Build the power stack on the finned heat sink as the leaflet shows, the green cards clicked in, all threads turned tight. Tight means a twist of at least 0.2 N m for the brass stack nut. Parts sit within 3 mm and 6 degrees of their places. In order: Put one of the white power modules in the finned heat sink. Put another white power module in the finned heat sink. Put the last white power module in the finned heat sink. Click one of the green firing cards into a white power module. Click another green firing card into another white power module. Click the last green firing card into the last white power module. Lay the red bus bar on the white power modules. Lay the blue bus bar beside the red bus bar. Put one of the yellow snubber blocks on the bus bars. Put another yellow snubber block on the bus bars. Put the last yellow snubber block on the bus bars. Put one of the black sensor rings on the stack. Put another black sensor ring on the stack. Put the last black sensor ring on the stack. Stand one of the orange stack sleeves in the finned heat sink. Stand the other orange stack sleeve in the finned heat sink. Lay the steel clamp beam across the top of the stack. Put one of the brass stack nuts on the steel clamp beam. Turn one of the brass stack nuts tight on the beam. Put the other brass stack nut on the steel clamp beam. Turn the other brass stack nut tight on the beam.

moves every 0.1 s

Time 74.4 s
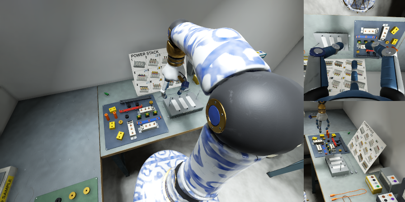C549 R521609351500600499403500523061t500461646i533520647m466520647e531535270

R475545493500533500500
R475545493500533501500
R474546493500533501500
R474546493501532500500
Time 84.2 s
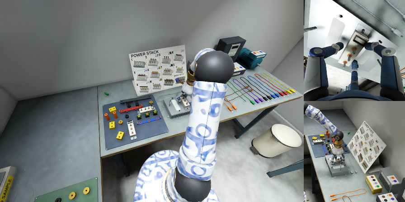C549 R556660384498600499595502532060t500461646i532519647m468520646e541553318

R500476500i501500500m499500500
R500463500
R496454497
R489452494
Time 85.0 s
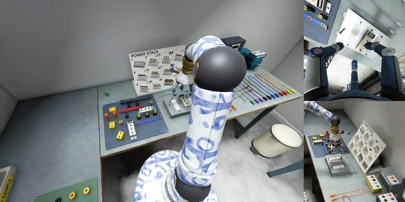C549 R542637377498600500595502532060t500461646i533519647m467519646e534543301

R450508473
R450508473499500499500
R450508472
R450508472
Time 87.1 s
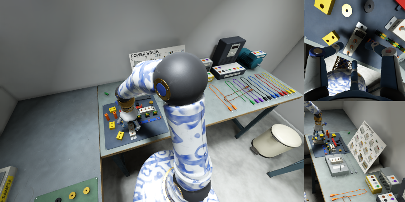C549 R473659338500600500595500531060t500461646i533519647m467519646e514541293

R500514503500499500500
R500521502
R500522501500499500500
R500518500
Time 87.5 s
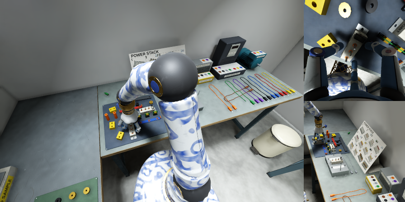C549 R473667339500600500595500532060t500461646i533519647m467519646e511544298

R501513500
R501507500
hold
hold
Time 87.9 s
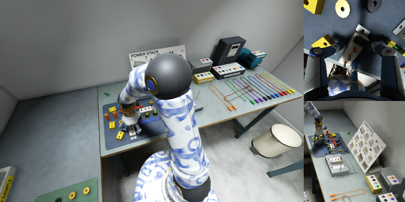C549 R473670339500600500595500532060t500461646i533519647m467519646e509545300

hold
Rt500505500i495497500m504497500
Rt500510500i490494500m509494500
Rt500511500i490494500m510494500
Rt500511500i489494500m510494500
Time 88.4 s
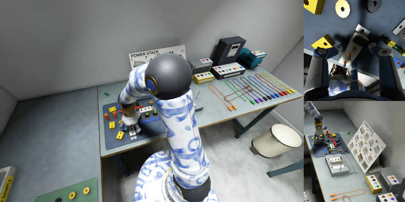C549 R473670339500600500595500532046t500469647i526516647m473516647e509545300

Rt500501499i498498499m501499499
Rt500504498i496495497m504496498
Rt500507497i493492495m507493496
Rt500509497i492492496m508493496
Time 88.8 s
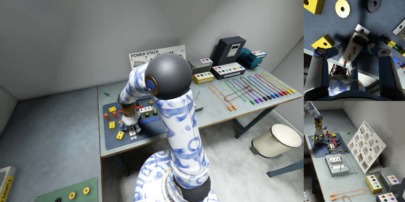C549 R473670339500600500595500532041t500469647i523514646m476515646e509545300

R500495500t500511497i492493497m508493497
R500488500
R500477500t500510497i491494496m508494497
R500466499i492493496
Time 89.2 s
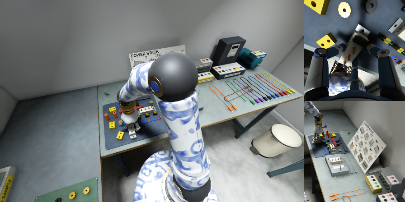C549 R473664339500600500595500532038t500469647i520514645m479515645e511544297

R504456501
R510452505i495493498m505494497
R522458511
R535469518
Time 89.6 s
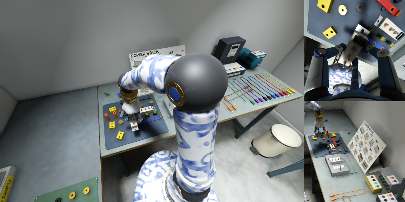C549 R479646342500600500595500532037t500469647i519514645m480514645e519539288

R544480523i494494497
R548486525500500499500
R549489525
R549490525
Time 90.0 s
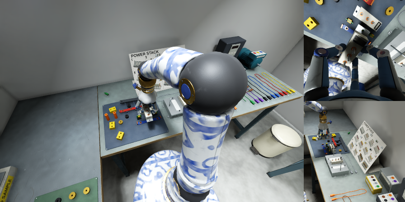C549 R499641352500600500595500532037t500469647i519514645m480514645e524538286

R549491525
R548490525
R548490525
R549490525
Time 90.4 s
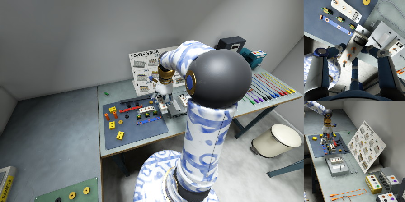C549 R519637363500600500595500532037t500469647i519514645m480514645e528538289

R549490525
R549490525
R548490525e514506518
R548490525
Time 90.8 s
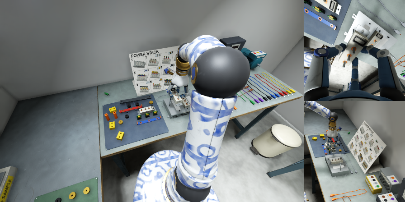C549 R539633374500600499595500532037t500469647i519514645m480514645e532541297

R549490525i496493497
R549491525
R549494525
R548500524
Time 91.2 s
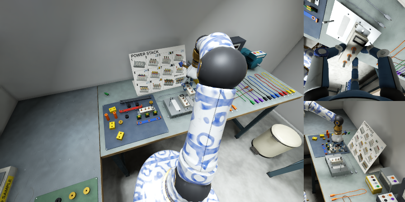C549 R559630384500600499595500532037t500469647i519514645m480514645e538545307

R540514520
R525533513
R510544506
R502545502
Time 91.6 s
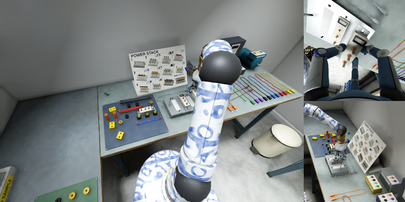C549 R569644389500600499595500532036t500469647i519514645m480514645e543552316

R499538500
R499527499501500500500
R499516499
hold
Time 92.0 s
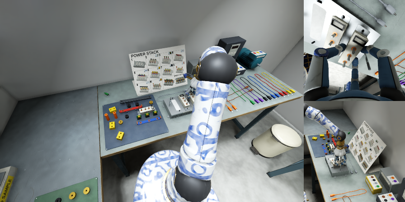C549 R569655389500600500595500532036t500469647i519514645m480514645e544555320

hold
hold
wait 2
R500502500499500502500
R501504501499499503500
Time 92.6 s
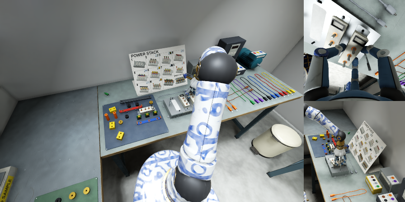C549 R568655389499600500595501532036t500469647i519514645m480514645e545556320

R501505501
R501505500
R500505499
R500506500
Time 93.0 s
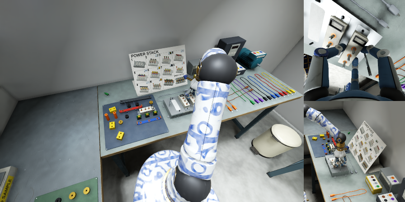C549 R569658389498600499594503533036t500469647i519514645m480514645e546557321

R500506500i496492498
R500506500
hold
R500501500
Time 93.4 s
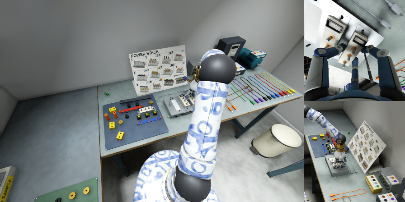C549 R569660389498600499594503533037t500469647i519514645m480514645e546558322

hold
hold
R500499499499500500500
hold
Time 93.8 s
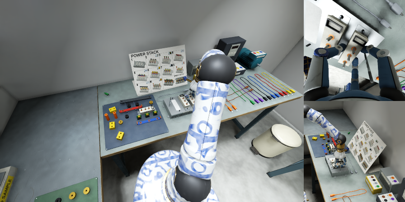C549 R569660389498600498594503533037t500469647i519514645m480514645e546558322

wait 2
R500500500t500505499i498496499m502497499
Rt500500499i499500500m501500500
Rt500499500i501500500m499500500
Rt500499500i502501500m498501500
Rt500498500i503501500m497501500
Rt500497500i503501500m497501500
Rt500496500i504502500m496501500
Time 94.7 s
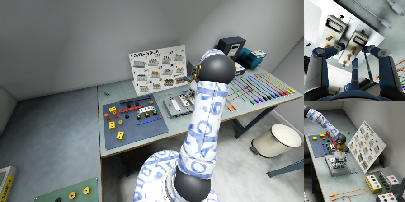C549 R569660389498600498594503533044t500465647i522516645m477516645e546558323

Rt500499500i503501500
hold
hold
R500496500
R500489500
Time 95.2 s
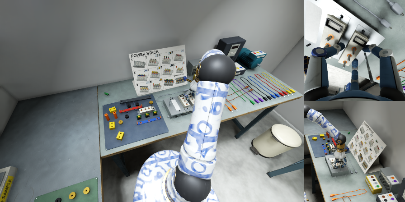C549 R569660389498600498594503533047t500464647i524517645m475517645e546558322

R500478500500499500500t500501500i504501501m498501501
R500466500500496500500i505501501m496501501
R497457499500491500500i505500501
R491452498500485500500m497500501
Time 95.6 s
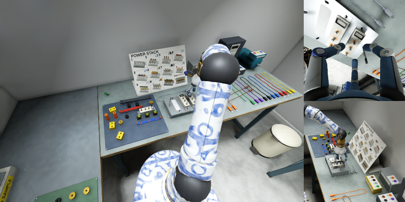C549 R568647389498600499592503539051t500465647i528518646m472517646e545554318

R478460495500481500500i502500500m498500501
R461477493500477500500
R448494491500475500500m499500500
R444503491500473499500
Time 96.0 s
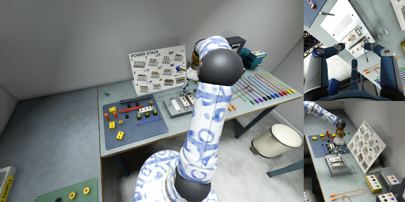C549 R557636387498600498579502562053t500465647i530518646m470518647e540548311

R444507491500471500500
R444508490500470500500
R444508490500470500500
R444508490501470500500
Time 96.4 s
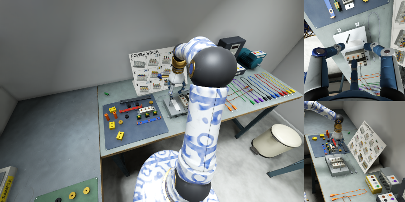C549 R531640382500600498542501591053t500465647i530518646m470517646e533546307

R445508491501471501500
R445508490500471501500
R445510490500473500500
R445512491501475500500e489504506
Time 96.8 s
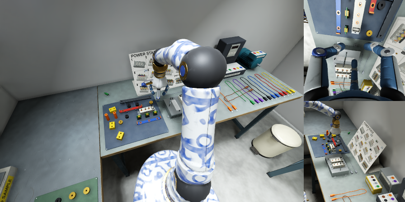C549 R508643378501600499501501600053t500465647i530518646m470517646e527546307

R452519492501477501500
R464529494500480501500
R477533496500485501500
R490529498500490501500
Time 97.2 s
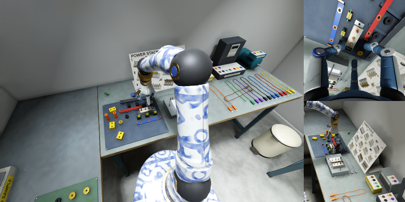C549 R492654375500600500473500596053t500465647i530518646m470517646e524549312

R498519499500495500500
R501509500
hold
hold
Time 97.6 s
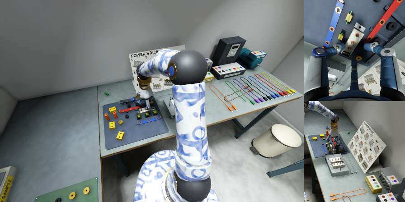C549 R491659375500600500468500595053t500465647i530518646m470517646e523551315

hold
hold
R506499501
R512501503
R514508503
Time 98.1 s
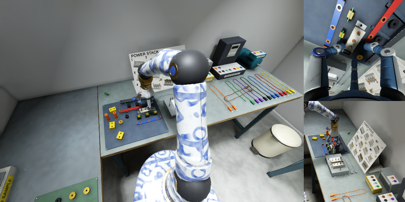C549 R494659376500600500469500595053t500465647i530518646m470517646e524551315

R511517502
R506521501501499500500
R502520501
R500516500
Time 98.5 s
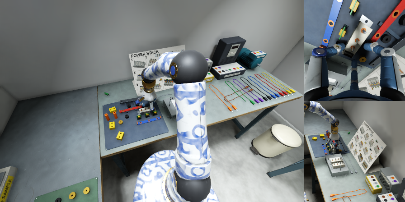C549 R496667376500600500468500595053t500465647i530518646m470517646e524553318

R500511500
R501506500
hold
hold
